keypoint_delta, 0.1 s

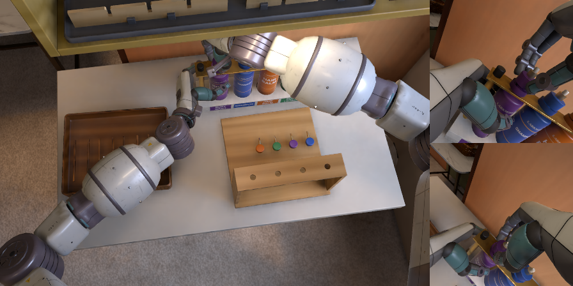R 5 970 578, 0 100 0, -45 0 89, 23, tips 21 36 152, 30 79 154, 5 79 154. L 3 1062 582, 75 41 52, 57 0 -82, 46, tips 22 -22 153, 30 -87 154, 6 -89 154. Base. Camera 1195, 0 94 34, 100 0 0

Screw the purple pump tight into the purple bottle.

R497501500483500511519500491t504533488i499478492m501487495 L499500500492499513510500488t505461490i499523493m500512497 B500500500
